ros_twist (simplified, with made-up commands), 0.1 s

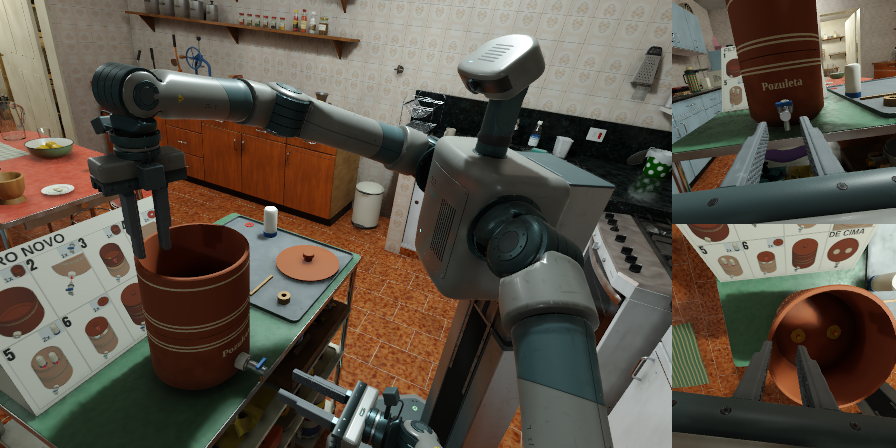R 692 111 1178, 0 0 -100, -72 -69 0, 34. L 437 186 900, 85 -52 1, -52 -85 0, 44. Base. Camera 473 695 1543, -15 -87 -46, -99 12 10

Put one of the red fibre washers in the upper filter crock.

right_twist: {linear: {x: 0.042, y: -0.179, z: 0.003}, angular: {x: -0.01, y: -0.01, z: -1.68}}
right_gripper: {position: 0.034}
left_twist: {linear: {x: 0.000, y: 0.000, z: 0.000}, angular: {x: 0.00, y: 0.00, z: 0.00}}
left_gripper: {position: 0.044}
cmd_vel: {linear: {x: 0.000, y: 0.000}, angular: {z: 0.00}}
